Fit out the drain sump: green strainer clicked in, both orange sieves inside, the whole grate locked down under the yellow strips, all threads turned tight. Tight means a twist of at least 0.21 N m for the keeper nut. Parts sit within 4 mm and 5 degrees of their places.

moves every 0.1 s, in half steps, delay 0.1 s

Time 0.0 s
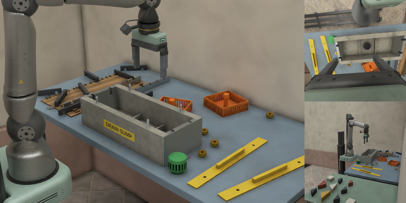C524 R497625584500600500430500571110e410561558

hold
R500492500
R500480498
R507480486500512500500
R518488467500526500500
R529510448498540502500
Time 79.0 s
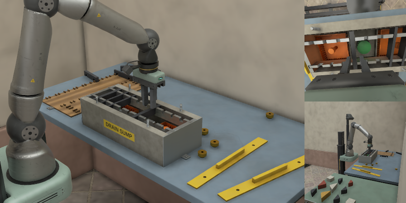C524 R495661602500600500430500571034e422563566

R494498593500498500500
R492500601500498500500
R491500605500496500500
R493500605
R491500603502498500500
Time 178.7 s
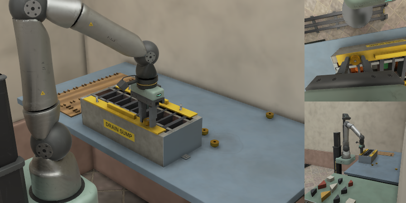C524 R495663568500600500428500569036e421561537

R500500500500390500500
R500500500500390500500
R500500500500388500500
R500500500500388500500
R500500500500388500500
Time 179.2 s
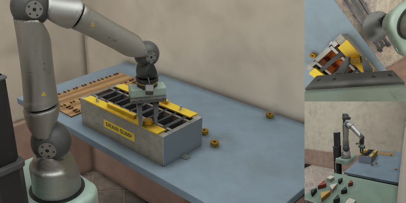C524 R495663568500600500404500471036e423560535

R500500500500390500500
R500500500500390498500
R500500500500390498500
R500500500500388500500
R500500500500412500500e498500504
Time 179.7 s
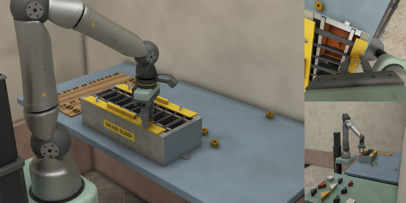C524 R495663568500600500477500403036e423560534

R500500500500452500500
R500500500500480500500
R500500500500490500500
R500500500500492500500
R500500500500490500500
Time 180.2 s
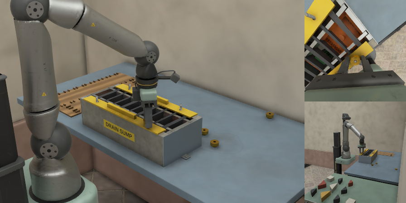C524 R495663568500600500513500401036e423560534

R500500500500490500500
R500500500500490500500
R500500500500490500500
R500500500500490500500
R500500500500490500500
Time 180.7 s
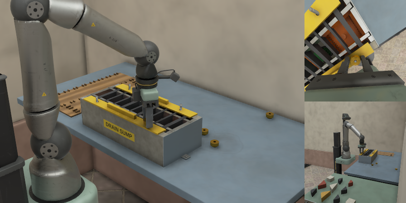C524 R495663568500600500523500403036e423560534

R500500500500490500500
R500500500500490500500
R500500500500490500500e501500492
R500498500500490500500e507500482
R500498500500488500500e511500477
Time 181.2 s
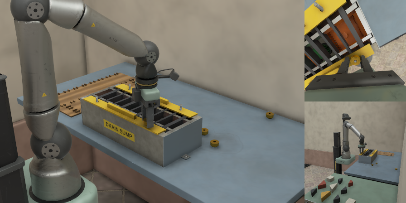C524 R495663568500600500532500405036e423560533

R500502500500490500500e513500479
R500502500500490500500e513500477
R500500500500490500500e513500477
R500500500500490500500e513500477
R500500500500488500500e514502473
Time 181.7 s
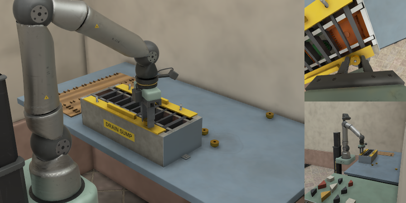C524 R495663568500600500541500409036e427560527

R500500500500486500500e518502469
R500500500500486500500e520504467
R500500500500486500500e522504469
R498500500500486500500e520504471
R498500502500484500500e520506473
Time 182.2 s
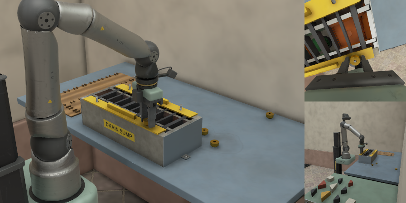C524 R495663568500600500553500415036e432561519

R500500502500484500500e522508473
R502500500500486500500e522508473
R500500500500488500500e521506477
R500500500500490500463e517506479
R500502500500492500500e511504487
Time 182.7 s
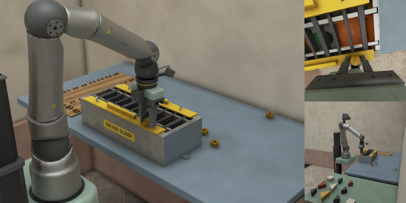C524 R495663568500600500564500423036e437563512

Re504502496
hold
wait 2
R500500500500520500500e500500498
R500500500500544500500
R498500500500574500500
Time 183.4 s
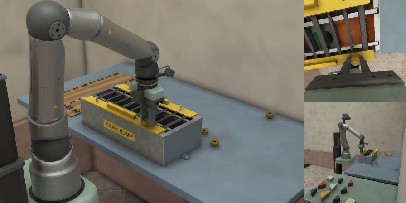C524 R495663568500600500561500421027e439564510

R498500500500600500500
R500500500500614500500
R500500500500616500500
R500500500500616500500
R500500500500616500500
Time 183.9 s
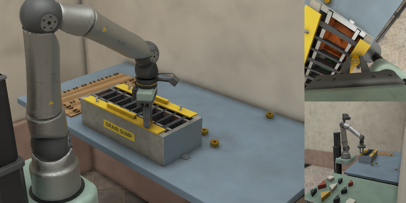C524 R495663568500600500474500403027e433562517

R500500500500618500500
R500500502500616500500
R500500502500616500500
R500500502500616500500
R500500502500616500500
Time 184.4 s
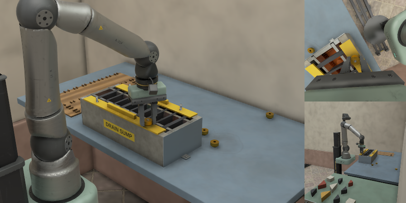C524 R495663568500600500402500480027e430561522

R500500502500618500500
R500500502500616500500
R500500502500616500500
R500500502500618500500
R500500502500618500500
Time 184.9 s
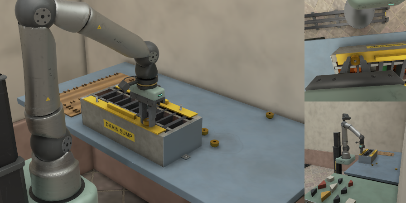C524 R495663568500600500438500579027e429561524

R500500502500616500500
R500500500500616500500
R500500500500616500500e500500498
R500500500500616500500
R500500500500616500500
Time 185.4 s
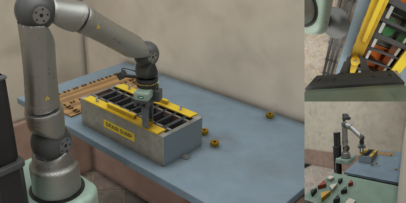C524 R495663568500600500543500590027e428561525

R500500500500618500500
R500500500500618500500
R500500500500616500500
R500500500500616500500
R500500500500610500500
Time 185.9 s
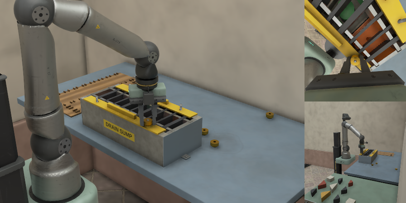C524 R495663568500600500600500502027e427560526

R500500500500572500500
R500500500500532500500
R500500500500514500500
R500500500500510500500
R500500500500510500500
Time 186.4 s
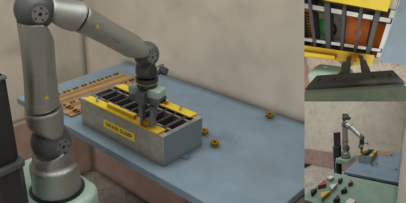C524 R495663568500600500584500446027e427560527

R500500500500510500500
R500500500500510500500
R500500500500510500500
R500500500500510500500
R500500500500510500500
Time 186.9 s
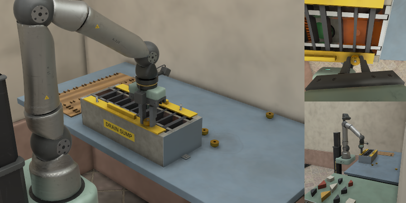C524 R495663568500600500579500439027e427560527

R500500500500510500500
R500500500500510500500
R500500500500510500500
R500500500500510500500
R500500500500510500500
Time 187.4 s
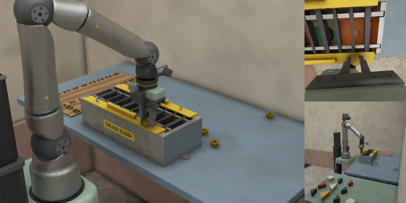C524 R495663568500600500573500431027e427560527

R500500500500510500500
R500500500500510500500
R500500500500510500500
R500500500500510500500
R500500500500510500500
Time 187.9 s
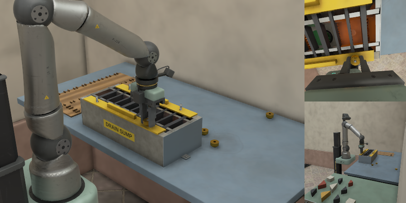C524 R495663568500600500566500425027e427560527

R500498500500510500500e489500515
R500498500500512500500e486500525
R500500500500512500500e486500527
R500498500500510500500e486500525
R500498500500510500500e485500523
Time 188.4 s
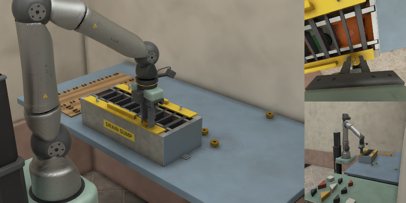C524 R495663568500600500558500418027e425560531

R500498500500512500500e488500525
R500498500500512500500e486502527
R500498500500512500500e484502527
R500500500500510500500e486504529
R500498500500510500500e488504527
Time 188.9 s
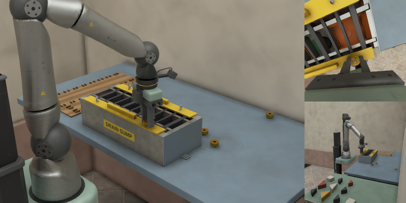C524 R495663568500600500549500413027e421561538

R500498500500512500500e488504525
R500500500500512500500e490504525
R500500500500510500500e490504525
R500500500500510500500e490504525
R500500500500512500500e490504525
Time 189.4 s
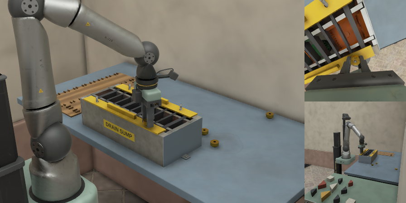C524 R495663568500600500540500408027e418562545

R500500500500512500500e490506525
R500500500500510500500e490506525
R500500500500510500500e490506525
R500500500500512500500e492506527
R500500500500512500500e490508527
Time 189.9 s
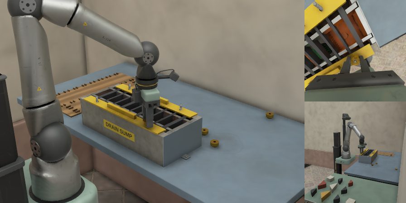C524 R495663568500600500530500405027e416563552

R500500500500510500500e492508527
R500500500500514500500e490510533
R500500500500520500500e487518547
R500500500500520500510e487520551
R500500500500512500500
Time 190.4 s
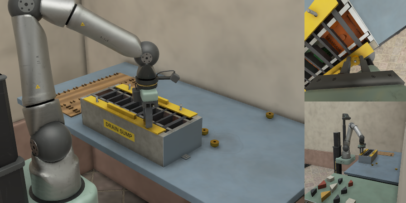C524 R495663568500600500517500401027e413566562

R500500500
hold
R500500500500492500500e498502504
R500500500500478500500e497508514
R500500500500454500500e497508516
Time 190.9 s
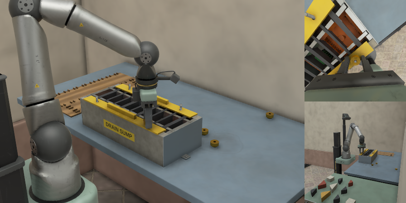C524 R495663568500600500514500401037e412568566

R500500500500422500500
R500500500500398500500
R500500500500390500500
R500500502500388500500
R500500500500388500500
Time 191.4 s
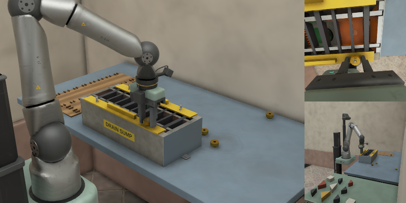C524 R495663568500600500578500438037e414564556

R502500498500388500500
R500500500500388500500
R500500500500388500500
R500500500500388500500
R500500500500390500500
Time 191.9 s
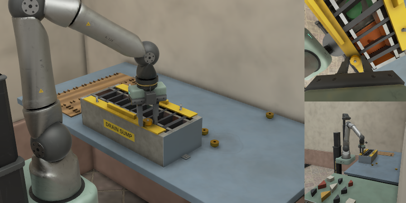C524 R495663568500600500592500539037e419561544

R500500500500388500500e503498492
R500500500500388500500
R500500500500388500500
R498500500500388500500
R500500500500388500500
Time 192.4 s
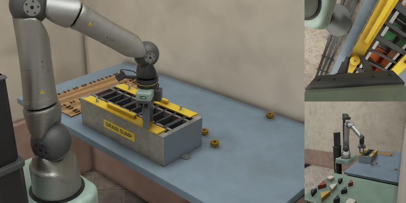C524 R495663568500600500511500599037e420561540

R500500500500388500500
R500500500500388500500
R500500500500388500500
R500500500500388500500
R500500500500388500500
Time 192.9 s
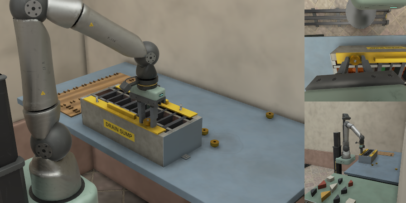C524 R495663568500600500418500558037e422561537

R500500500500388500500e500500500
R500500500500388500500
R500500500500388498500
R500500500500388498500
R500500500500388500500
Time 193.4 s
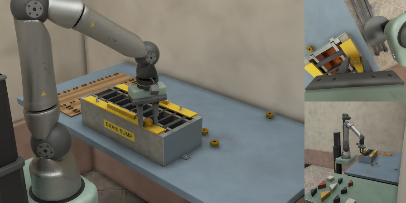C524 R495663568500600500410500456037e422561536

R500500500500388500500
R500500500500388500500
R500500500500404500500
R500500500500444500500
R500500500500476500500
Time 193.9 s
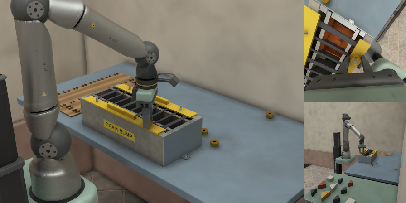C524 R495663568500600500490500400037e423560535

R500500500500488500500
R500500500500492500500
R500500500500492500500
R500500500500490500500
R500500500500490500500
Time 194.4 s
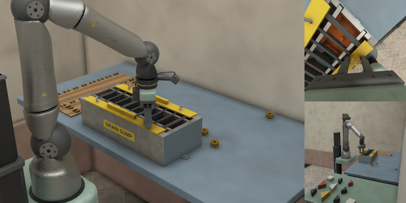C524 R495663568500600500505500400037e423560534

R500500500500490500500
R500500500500490500500
R500500500500490500500
R500500500500490500500
R500500500500490500500
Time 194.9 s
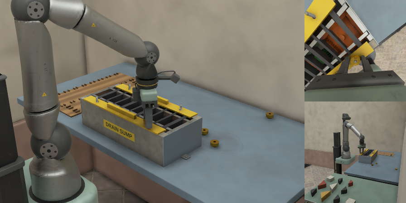C524 R495663568500600500515500401037e423560534

R500500500500490500500
R500500500500490500500
R500500500500490500500
R500500500500490500500
R500500500500490500500
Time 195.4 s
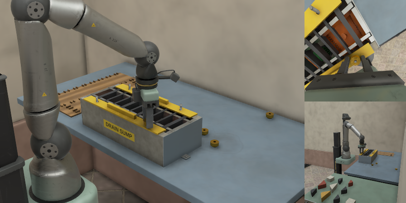C524 R495663568500600500525500403037e423560534

R500500500500490500500
R500498500500490500500e505500488
R500498500500490500500e509500477
R500500500500490500500e513500477
R500502500500490500500e513500477
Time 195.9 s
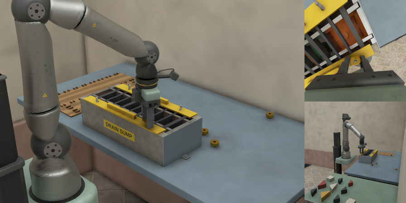C524 R495663568500600500534500406037e424560532

R500500500500490500500e513500477
R500500500500488500500e513500477
R500500500500488500500e514500475
R500500500500490500500e514502473
R500500500500490500500e514502473
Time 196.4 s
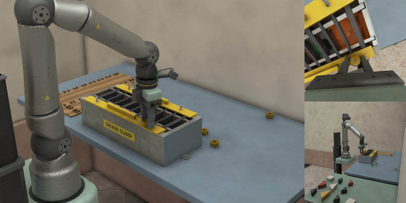C524 R495663568500600500544500410037e428561525

R500500500500490500500e516502475
R500500500500490500500e515502477
R500500500500488500500e515504479
R500500500500488500500e515504479
R500500500500490500500e515504479
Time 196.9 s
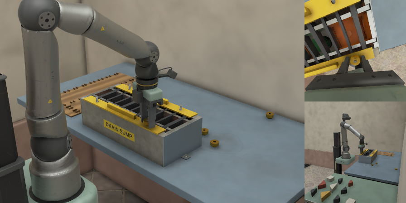C524 R495663568500600500553500415037e432561519

R500500500500490500500e515504479
R500500500500488500500e517506479
R500500500500488500500e517506477
R500500500500490500500e517506479
R500500502500490500500e517506479
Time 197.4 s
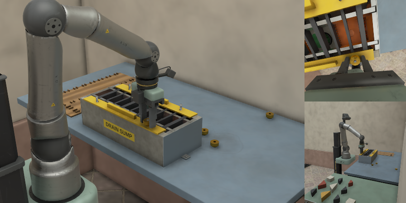C524 R495663568500600500561500421037e437563513

R500500500500490500500e517506479
R500500500500490500500e517508479
R500500500500486500500e520510475
R500500500500480500500e530514466
R500500500500482500500e530516468
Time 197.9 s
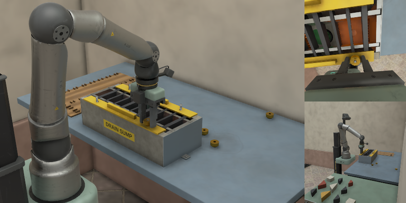C524 R495663568500600500570500428037e442565507

hold
hold
hold
hold
R500500500500500500463
hold
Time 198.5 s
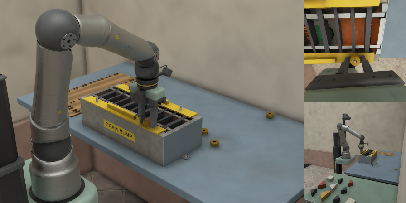C524 R495663568500600500575500434037e445567502

hold
hold
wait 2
R500500500500516500500e509504489
R500500500500538500500e517508483
R500500500500568500500e496498502
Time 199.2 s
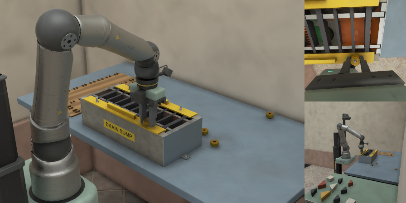C524 R495663568500600500572500431027e446567502

R500500500500596500500
R500500500500608500500e446472562
R500500500500610500500
R498500500500610500500
R498500500500610500500
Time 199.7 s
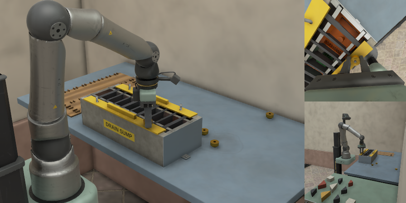C524 R495663568500600500494500400027e438563511

R498500502500612500500
R500500502500610500500
R500500502500610500500
R500500502500612500500
R500500502500612500500
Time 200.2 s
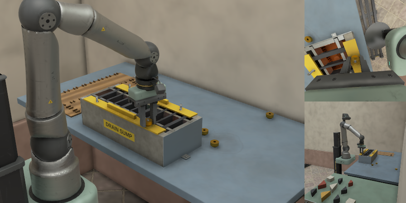C524 R495663568500600500410500456027e432561519

R500500502500610500500
R500500502500610500500e498500506
R500500502500610500500
R500500502500610500500
R502500502500610500500
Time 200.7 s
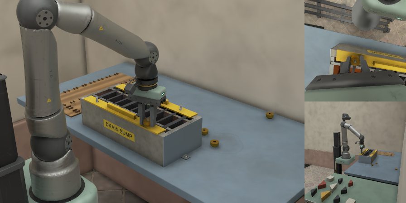C524 R494663568500600500418500557027e430561521

R502500502500612500500
R502500502500612500500
R502500502500610500500
R502500502500610500500
R502500500500610500500
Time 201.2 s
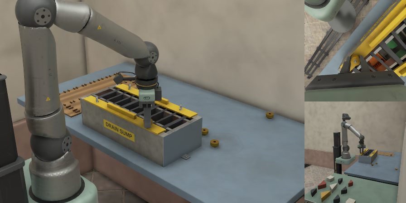C524 R494663568500600500509500600027e429561524

R502500500500610500500
R502500500500612500500
R502500500500612500500
R502500500500610500500
R502500500500610500500
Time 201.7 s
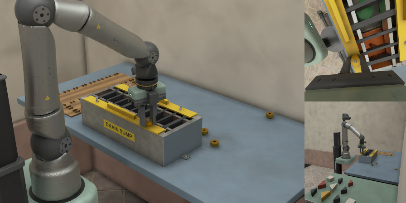C524 R495663568500600500591500541027e428560526

R502500500500610500500
R500500500500606500500
R500500500500582500500
R500500500500558500500
R500500500500548500500
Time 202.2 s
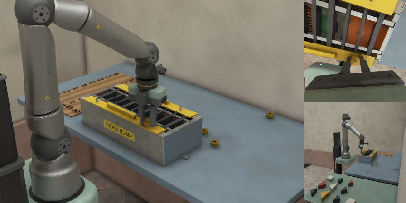C524 R495663568500600500587500451027e428560527

R500500498500546500500
R500500498500544500500
R500500500500532500500e493500510
R500500500500520500500e487500521
R500500500500514500500e487500523
